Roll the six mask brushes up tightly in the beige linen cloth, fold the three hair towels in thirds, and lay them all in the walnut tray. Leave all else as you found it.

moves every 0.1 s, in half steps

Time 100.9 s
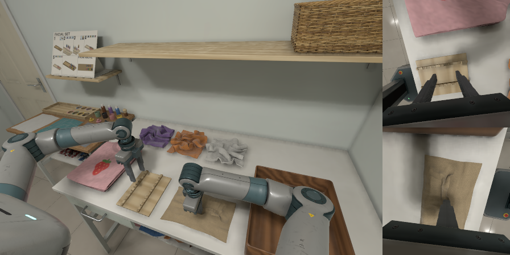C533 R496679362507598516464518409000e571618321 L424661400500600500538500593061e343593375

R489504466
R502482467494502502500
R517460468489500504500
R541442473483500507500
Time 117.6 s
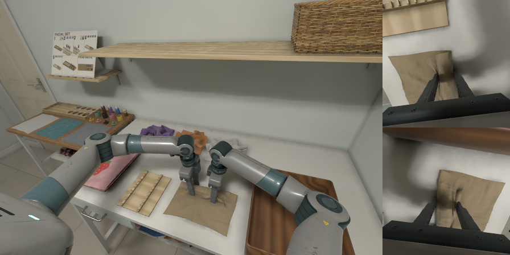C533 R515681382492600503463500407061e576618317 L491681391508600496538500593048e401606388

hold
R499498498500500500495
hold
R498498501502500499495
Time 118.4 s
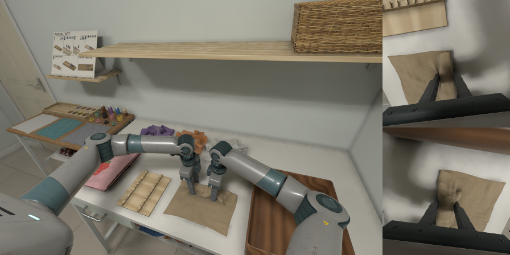C533 R515681383492600503463500407047e576619317 L491681392508600496537500593040e401606388

R499498498500500500495 L499498498500500500495
R499498498500500500495
L499498498500500500496
R499500498500500500495
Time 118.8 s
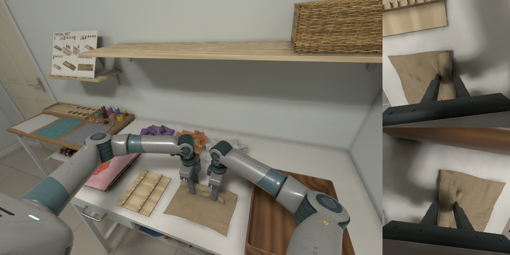C533 R515681383492600503463500407043e576618317 L492681392508600496538500593037e401606388

hold
R499498498500500500495
L499498498
hold
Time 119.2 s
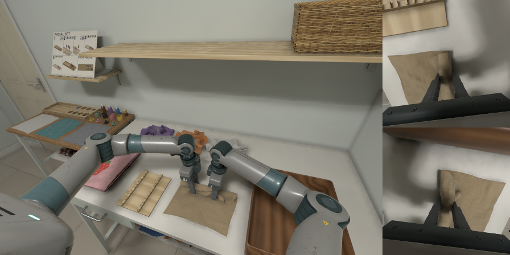C533 R515681383492600503463500407033e576619317 L492681392508600496537500593033e401606388

hold
hold
hold
hold
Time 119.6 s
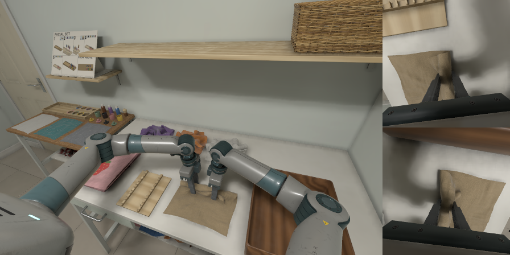C533 R515681383492600503463500407033e576618317 L492681392508600496537500593033e401606388

hold
R499498498500500500496 L499498498500500500496
hold
R499498498500500500496 L499498498500500500496
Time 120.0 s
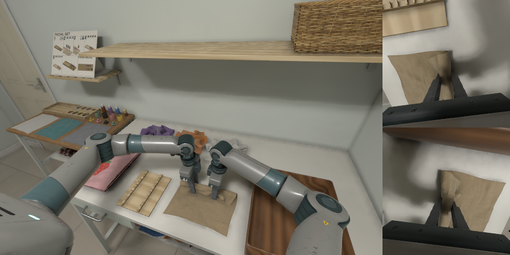C533 R515681383492600503463500407029e576618317 L492681392508600496537501593030e401606388

L499498498502500499496
R499500498502500499496
L499500498502500499496
R499500498502502499496 L500500500500500500496
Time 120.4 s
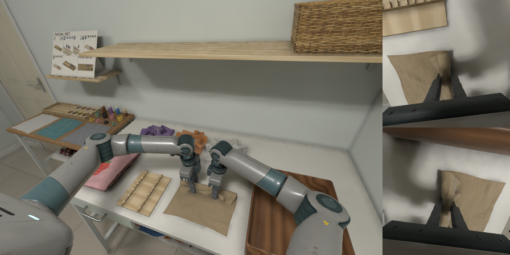C533 R515681383492600503463500407026e576618317 L492681392508600497537500593027e401606388

R499500498500502500500
R499502498500500500496 L499500498500500500496
R499502498500500500505 L499500498500500500505
hold
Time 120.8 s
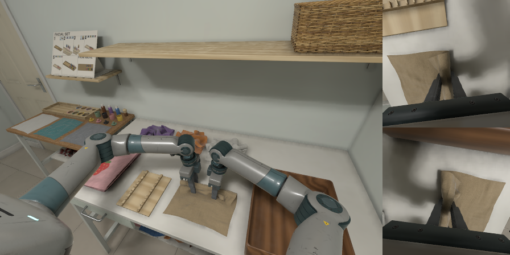C533 R515681383492600503463500407025e576618317 L492681392508600497537500593027e401606388

hold
hold
L499500498
hold
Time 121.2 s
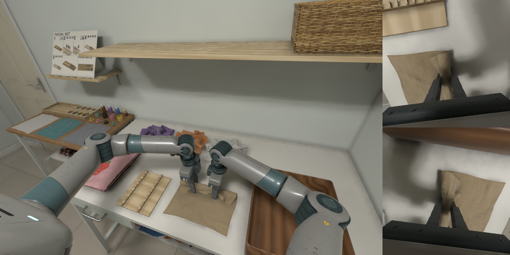C533 R515681383492600504463501407025e576618317 L492681392508600497537500593027e401606388

R499502498
hold
hold
hold
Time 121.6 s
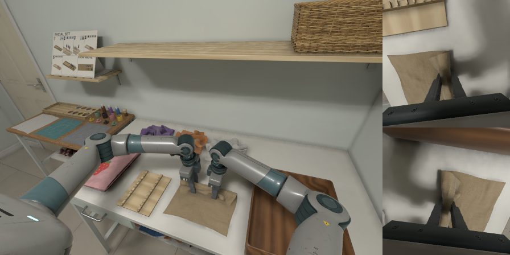C533 R515681383492600504463501407025e576618317 L492681392508600497537500593027e401606388

hold
hold
hold
hold
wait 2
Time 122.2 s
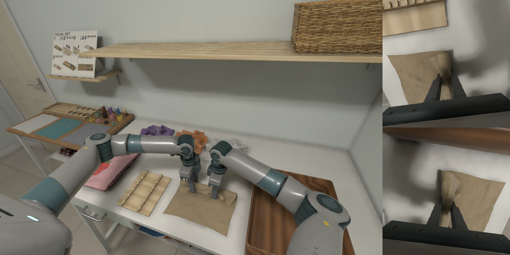C533 R515681383492600504463501407025e576618317 L492681392508600497537500593027e401606388

hold
R499500498507500497500 L499498498509500496500
R499498498517500493500 L499496498517500493500
R499496498524500491500 L499494498524500491500
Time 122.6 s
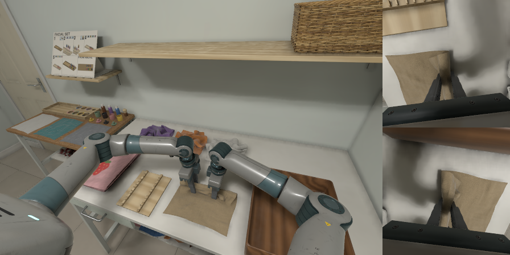C533 R515681383494599509463506407025e577618316 L492681392511599502537494593026e400606388

R499494498528500489500 L499494498528500489500
R499492496530500488500 L499492498530500488500
R499492496534500487500 L499492496534500487500
R499490496535500486500 L499490496534500487500
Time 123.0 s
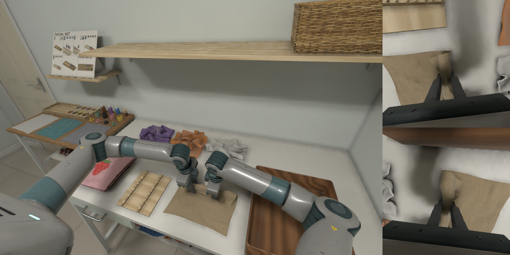C533 R515680383501597526463525410025e580619313 L492680392517597520536475590026e396606388

R498490494535498486500 L498492494535500486500
R499490496535498486500 L499490496535500486500
R498490494537500486500 L498492494537500486500
R498492494537500484500 L498492494537502486500
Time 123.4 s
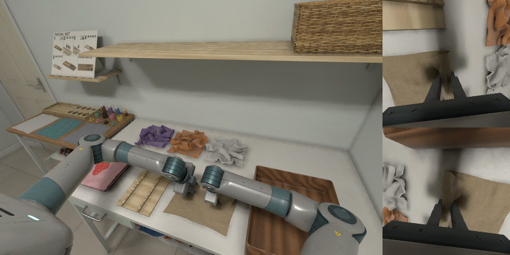C533 R515679382509589545466545418025e582622310 L491679392525589539533455583026e394607388

R498492494537500484500 L498492494537502484500
R498492494537500486500 L496492495537500484500e496526495
R498492494537500486500 L498492494537500484500
R497492493537500486500 L497492493537500486500
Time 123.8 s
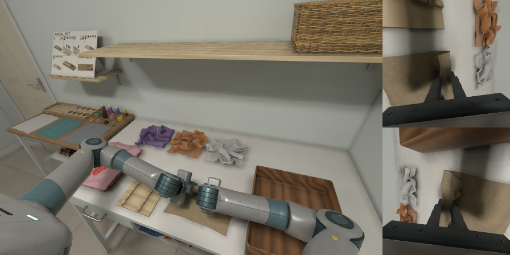C533 R514678382516576563471564429025e582626308 L491678391532576556528436571026e393611387

R497492493535500486500 L497492493535500486500
R497492493534498487500 L497492493534500487500
R497494493532498488500e493526492 L498494494532500488500
R497494493529500487500 L498494494530500488500
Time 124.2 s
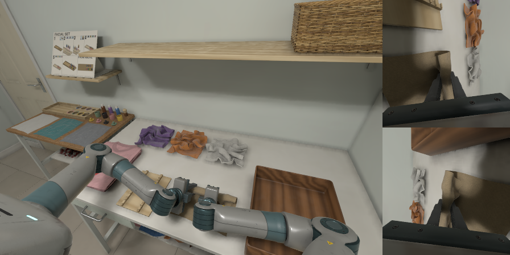C533 R514677381521562576477579443025e581631306 L491677390537562569523421557026e395618386

R495494493526500490500 L498494494526500490500
R496496495519500493500 L498496494519500493500
hold
hold
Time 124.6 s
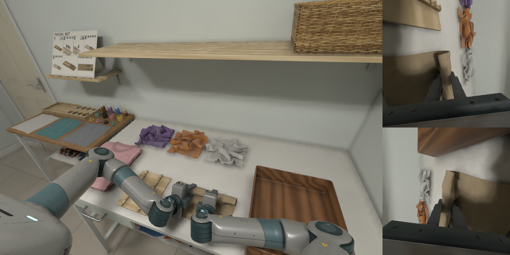C533 R514676380524553582480585451025e580635306 L490676389539553575520415549026e396622385

L499498498499500498505
hold
hold
hold
hold
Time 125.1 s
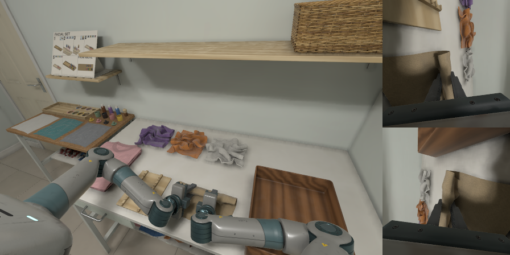C533 R514676380524553582480585451025e580635306 L490676389540553575520415549026e395622385

L499494498500500500510
L499488496500500500518
L498484494
L495492487498500501514
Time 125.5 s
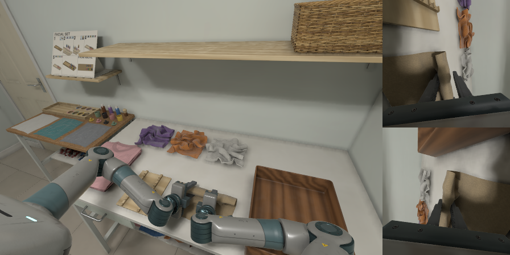C533 R514677380524553582480585451024e580635306 L491674390540552576519415548053e396621385

L494488485496500501500e502484506
L492492479489500504511e500480506
L492490479483500507500
L489496478476500509506
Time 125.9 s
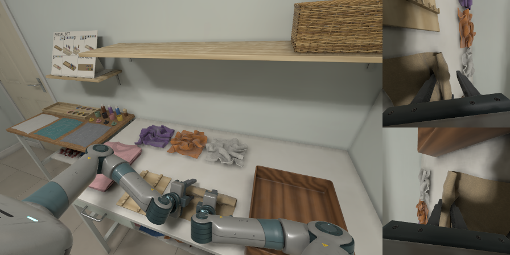C533 R514677380523553582480585451024e580635306 L490672387539557573521418553070e396619386

R499496498 L492496484472500511500
L494500490468500512503
L498502494467500515500
L499506496463500516503
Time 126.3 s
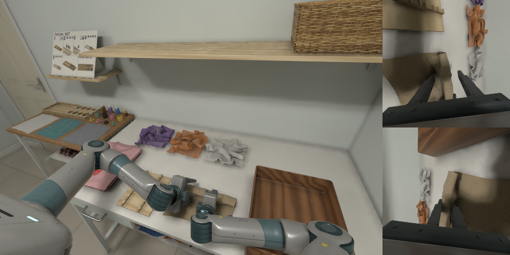C533 R514676380524553582480585451024e580635306 L489673385534571561527430567076e394614387

L499508498461500515500
L499510498457500517500
L499512498455500517500
L500512500455500517504
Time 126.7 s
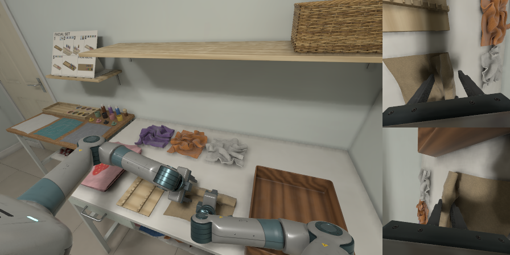C533 R514676380524553582480585451024e580635306 L489675385526587542533451581080e393609388

L499514498457500517500e503478503
L499516498457500517500e511484502
L501516497457500517500e518490502
L499518498457500517503e522500500
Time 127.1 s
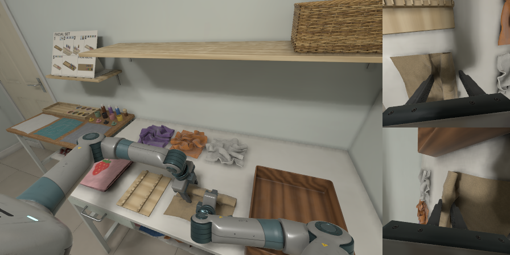C533 R514676380524553582480585451024e580635306 L489678385517597519536476590083e394606388

L499520496457500517500e525508499
L499520496459500516500e527512498
L500516496470500512500
hold
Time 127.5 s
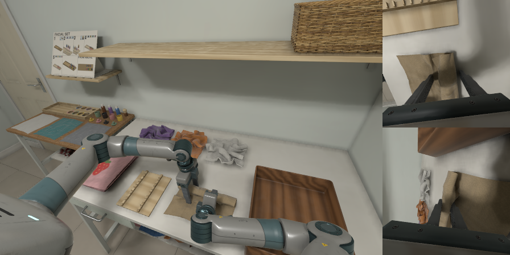C533 R514677380524553582480585451024e580635306 L489681385508600498537499593083e398607388

hold
hold
hold
hold
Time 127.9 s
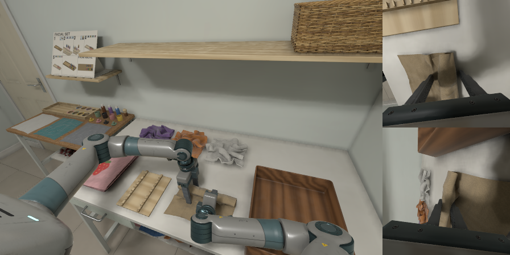C533 R514676380524553582480585451024e580635306 L489681385508600497537500593083e399607388

L500496500500500500496
L501496502
L501494504
L501494504500500500496
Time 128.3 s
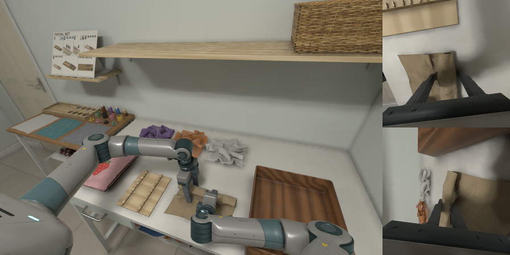C533 R514676380524553582480585451024e580635306 L489681386508600497537500593075e399607388

L502494506
L501494504500500500496
hold
L498496501502500499496
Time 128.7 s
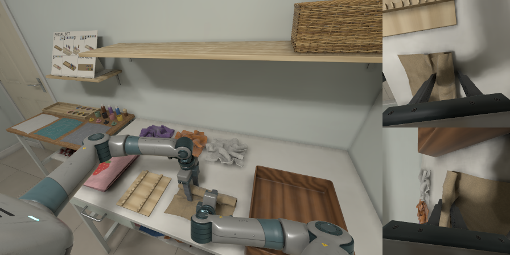C533 R514676380524553582480585451024e580635306 L489680386508600496537500593067e399607388

hold
L498498501502500499496
L499498498
L499498498500500500496
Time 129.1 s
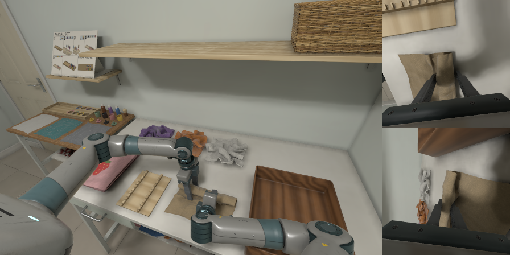C533 R514676380524553582480585451024e580635306 L489680387508600497537499593059e399607388

hold
L499498498500500500496
hold
L499498498500500500496
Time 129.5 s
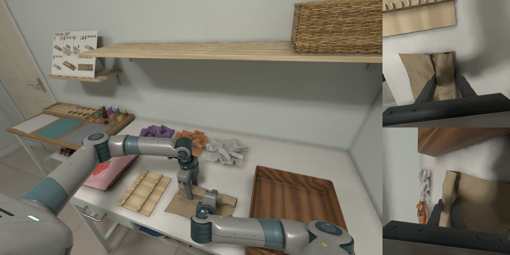C533 R514676380524553582480585451024e580635306 L489680387508600497537500593051e399607388

hold
L499498498500500500496
hold
L499498498500500500496
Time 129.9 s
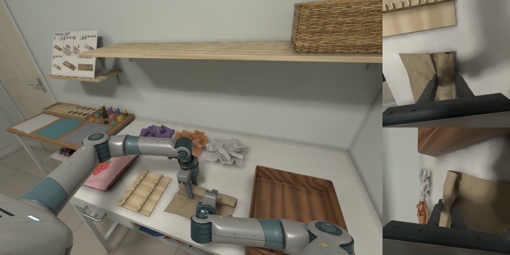C533 R514676380524553582480585451025e580635306 L489680387508600497537500593044e399607388

hold
L499498498500500500496
hold
R499498498500500500505 L499498498500500500496
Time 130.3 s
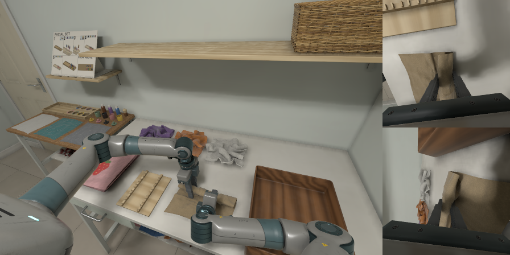C533 R514676380524553582480585451024e580635306 L489680387508600497537500593036e399607388

R499498498
L499498498500500500496
hold
L499498498500500500496
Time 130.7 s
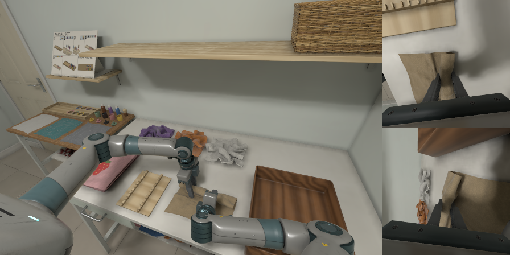C533 R514676380524553582480585451023e580635306 L489680387508600497537500593029e399607388

hold
L499498498500500500496
hold
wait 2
L499500498500500500496
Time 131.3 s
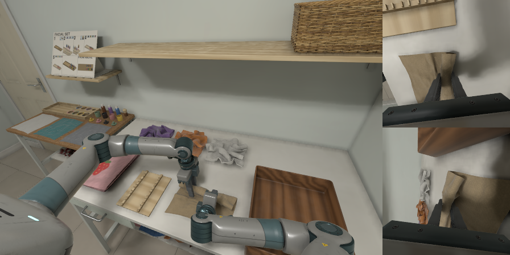C533 R514676380524553582480585451023e580635306 L489680387508600497537500593028e399607388

hold
hold
hold
R499494498500500500512
